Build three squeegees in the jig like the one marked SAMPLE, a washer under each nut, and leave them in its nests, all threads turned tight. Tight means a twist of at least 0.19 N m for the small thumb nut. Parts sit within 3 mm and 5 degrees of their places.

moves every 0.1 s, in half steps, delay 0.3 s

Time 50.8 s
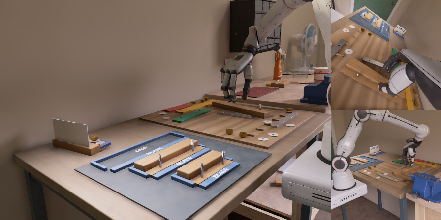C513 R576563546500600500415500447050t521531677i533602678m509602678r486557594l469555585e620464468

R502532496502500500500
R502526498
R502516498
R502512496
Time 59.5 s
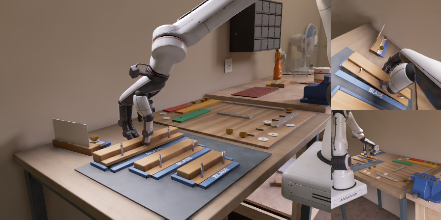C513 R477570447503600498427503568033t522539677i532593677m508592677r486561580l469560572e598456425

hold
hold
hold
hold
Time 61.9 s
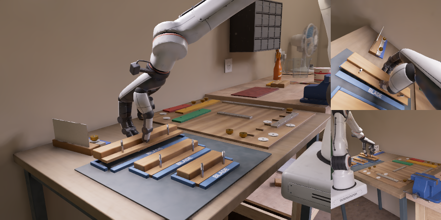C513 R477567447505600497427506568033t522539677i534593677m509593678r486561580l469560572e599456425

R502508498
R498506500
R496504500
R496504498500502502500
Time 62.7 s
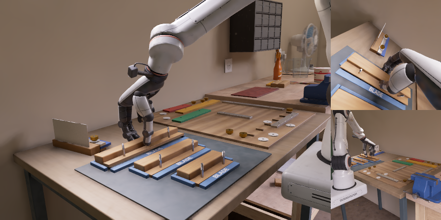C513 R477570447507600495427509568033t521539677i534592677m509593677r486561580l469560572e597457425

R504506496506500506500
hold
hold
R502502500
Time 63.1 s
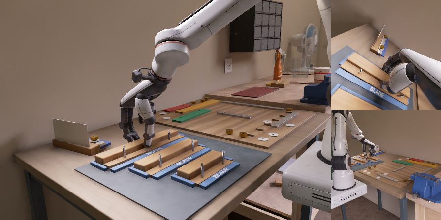C513 R477571446502600499427502568033t521538677i534592677m509593677r486561580l469560572e598456424

R504502500t503530491i498487496m500487495
Rt501510498i499495499m500495499
R506500500t500499500i500501500m500501500
Rt500499500
Rt500499500i500502500m500502500
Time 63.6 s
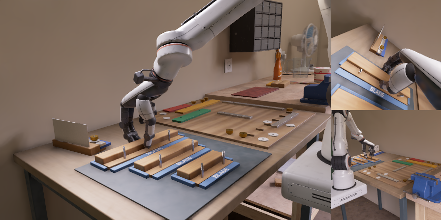C513 R477571446502600500427501568034t521538677i534592677m509593678r486561580l469560572e599456424

Rt500499500i500502500m500502500
Rt500495499i500506500m500506500r500499502l500499502
Rt500495499i500506500r500498506
Rt500497500r500498505l501497507
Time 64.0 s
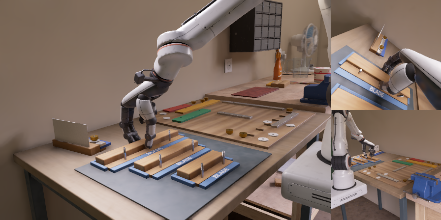C513 R478571447502600500427501568039t521535677i534595678m509595678r486561580l469560572e599456424

R504492498i500501500r500498509l501499504
R504482498t500501500l501498507
R502466498r500499506l501499506
R504454498t500501500l501498504
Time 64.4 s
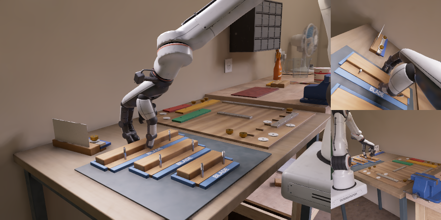C513 R478571447502600500427501568049t521531677i534601678m509600678r486558587l469557578e599456424

R504446498r500500502l500500502
R504446498l500500501
R502460498r500500501
R502476498
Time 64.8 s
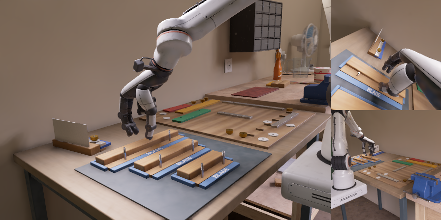C513 R478561447501600500427501568047t521532677i534600678m509600678r486557593l470555583e603455424

hold
R504498498
hold
hold
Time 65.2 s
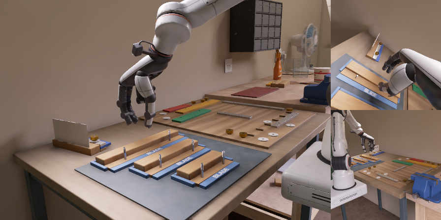C513 R478555447502600500427501568047t521532677i534600678m509600678r486557593l469555584e605454424

Rt500499500i500503501m500499500
R504500500t500489502i498514503m499487492
Rt500472502i495526503m498472470
Rt500460500i492534500m499464444
Rt501469498i491528497m500476446
Rt500480496i493521495m501492467
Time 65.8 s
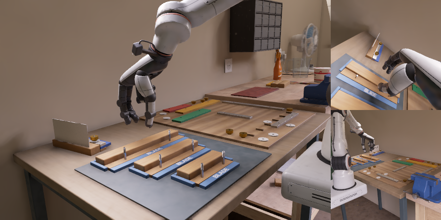C513 R478555447502600500427501568059t521520679i532616681m508584666r486557594l469555584e606454424

Rm501498487
Rm501500493
Rm501501494
Rt500499500m500501496
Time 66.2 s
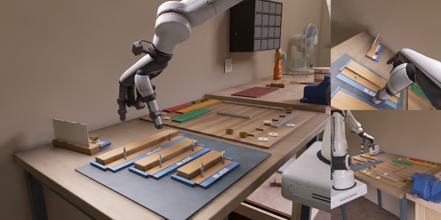C513 R478555447502600500427501568097t521486676i522647676m508561612r486557594l469555584e606454424

hold
hold
R504494500500500502500t500504501i499489502
R506486502t500509501i499483502
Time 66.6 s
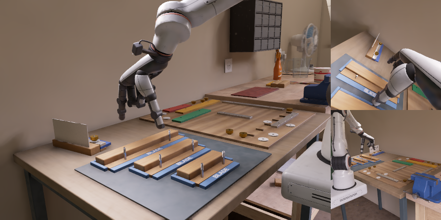C513 R478555447502600500427501568100t521484675i522649676m509562606r486557594l469555584e606454424

R515480517500500502500t500514501i500483501
R525478535500500502500t500512501i500487500
R536482558500500502500t500508501i500488500
R543486574500498502500i500487500
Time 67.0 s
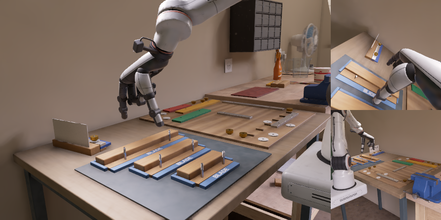C513 R479552448501600500426500568084t521492676i521632678m509562606r486557594l469555584e608454425

R552494588t500502498i500487498
R556496597t500508499i500488490
R556500599t500510499i501488482
R556500597502500500500t500511500i502491482
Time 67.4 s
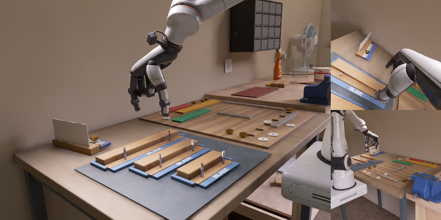C513 R487549464500600500426500567067t521501677i521615677m509562606r486557594l469555584e616452426

R558500597t500512500i501496491
R558498597502500500500t500512496i501498496
R556500599t500512490
R556500599502500500500t501512481
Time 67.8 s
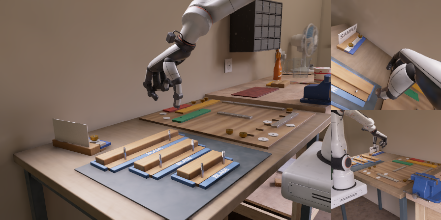C513 R499549486499600500425500567046t521514677i523602658m509562606r486557594l469555584e622452426

R558500599t501512489i500498499m500500499
R558500599t500510502i501492498m500500496r500501497l501501498
R554502594502498500500t500497503i500501500m500501500r500500501l501500501
R552506592t501498492m500500501r500500501
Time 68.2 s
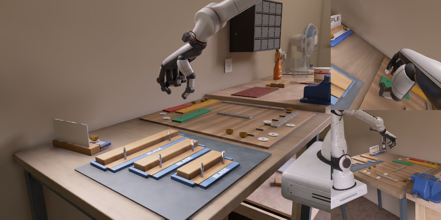C513 R510549508499600499425500566028t523531660i524600656m509562605r486557594l469555584e622452428

R545516576
R536528558
R523544535t500500498
R513556517
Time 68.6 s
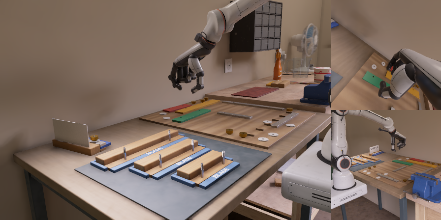C513 R521551527499600499424500565028t524532657i524601656m509562605r486557594l470555585e619453433

R506564502
R504562498
R502552498
R502542498
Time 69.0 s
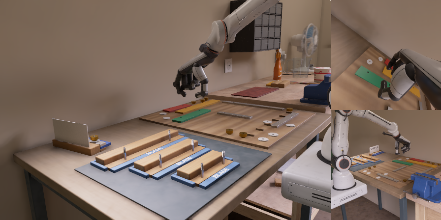C513 R524562533499600499425500566028t523532655i524601656m509562605r486557594l470555585e615454438

R504526498
R504512498
hold
R502502498
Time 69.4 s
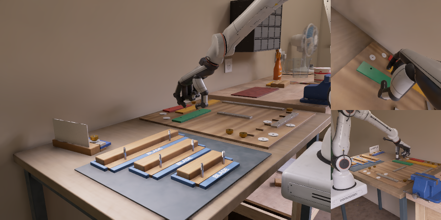C513 R523571533499600500424500566028t523532655i524601656m509562605r486557594l470555585e612455442

R502502498
hold
hold
R504500498
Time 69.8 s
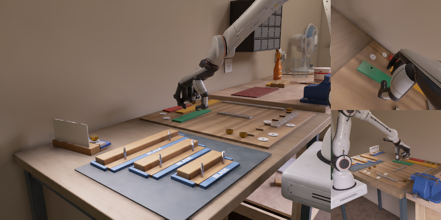C513 R523572533499600500425499566028t523532655i524601656m509562605r486557594l470555585e612455442

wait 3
R504508498500500498500
R504518498
R502526498500500498500
R504526498
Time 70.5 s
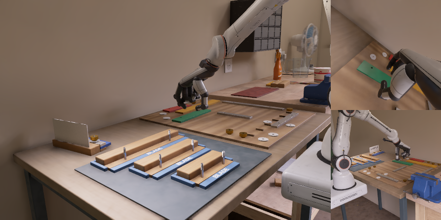C513 R524572533500600500425500566028t523532655i524601656m509562605r486557594l470555585e612455442

R504520498
R504514498502500500500
hold
hold
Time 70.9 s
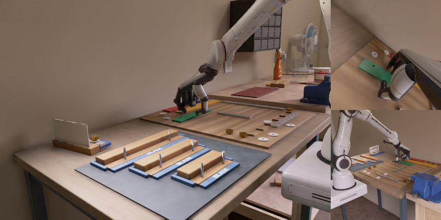C513 R524577532501600500425501566028t523532655i524601656m509562605r486557594l470555585e610456444

hold
Rt501507500i500495500
hold
hold
Rt500499500i500500501
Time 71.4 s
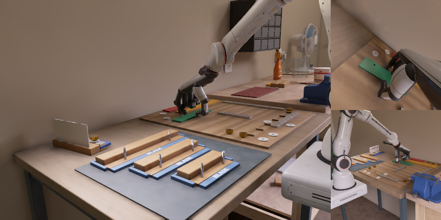C513 R524578532501600501425500566028t523532655i524601656m509562605r486557594l470555585e610456444

Rt500505498i501494498m500500498r500500498l500500498
Rt501512495i502488495m500500495r500500496l500500496
Rt501512496r500500496l501500496
Rt501513495i502487495m500500495r500500496l501501496
Rt501514495m500500496r500500496l501501496
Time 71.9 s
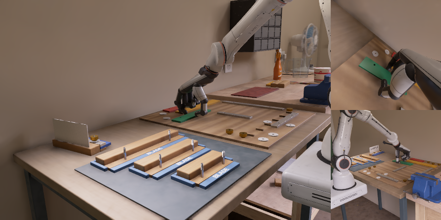C513 R524578532501600501425500566022t524537655i524597656m509562604r486557593l470555584e610456444

Ri502486495m500500496r500500496
Rt501515495m501500496r500501496l500501497
Rt501516494i502485494m501500496r500501496l500501497
Ri503484494m500500496l500501497
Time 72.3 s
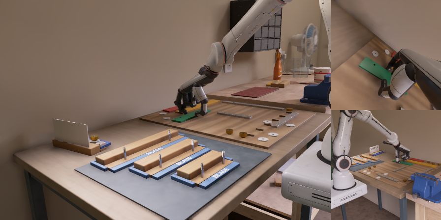C513 R524578532501600501425500566022t524537655i524597656m509562598r486557588l470556579e610456444

Rt501517494m500501497r499501497l500501497
R502498498
R502488498t501518493i503483493m500502498r499502498l500501498
R502474500
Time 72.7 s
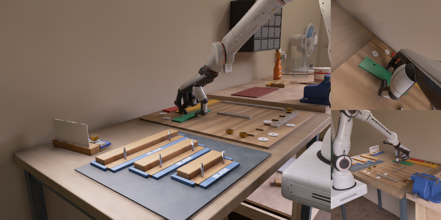C513 R524578532501600501425500566022t524537655i524597656m509562592r486558583l470558575e610456444

R504458500
R504442500m500500499r500502498
R502432492498500502500
R501430482
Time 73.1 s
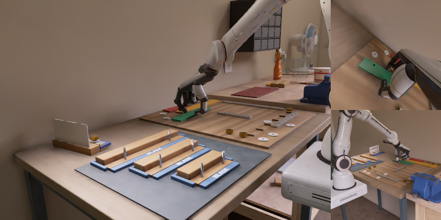C513 R524574532501600501425500566023t524537655i524597657m509564590r486560581l469559573e612455442

R498440462
R493456436
R488476409
R483490389
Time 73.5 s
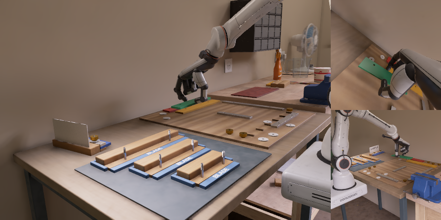C513 R523560530500600501425499566022t524537655i524597657m509564589r486561579l469559572e618453435

R481498379498500500500
R481500375
R482500371
R482500369
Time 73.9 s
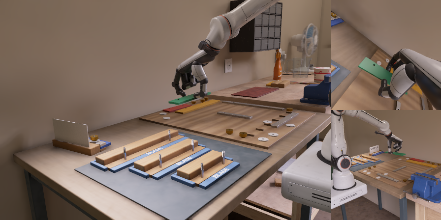C513 R520555509500600501425499566022t524537655i524597657m509564589r486561579l469559572e627452424

R482500371498500498500
R481502373496502498500
R480502371
R480504367
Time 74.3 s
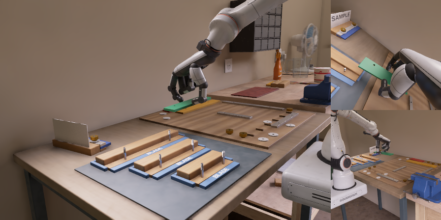C513 R516555482499600501425499566022t524537655i524597657m509564589r486561579l469559572e637453420

R482504367
R484504367
R484506371496500498500
R483510379
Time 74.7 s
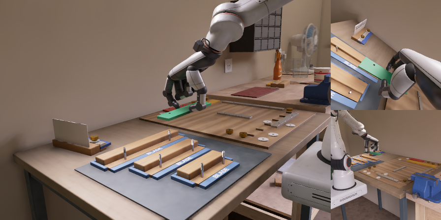C513 R511555456499600501426499568022t524537655i524597657m509564589r486561579l469559572e639453424

R487520393
R492532418
R496540446
R499544472
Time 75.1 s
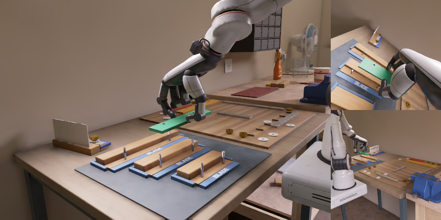C513 R507556430499600501427498568022t524537655i524597657m509564589r486561579l469559572e632452426

R503536488
R504524496498500500500
R504512498t502518493
hold
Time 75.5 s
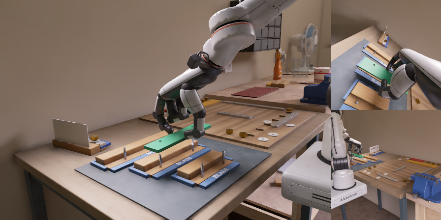C513 R506564420500600500426500568022t524537655i524597657m509564589r486561579l469559572e625452424

hold
hold
hold
hold
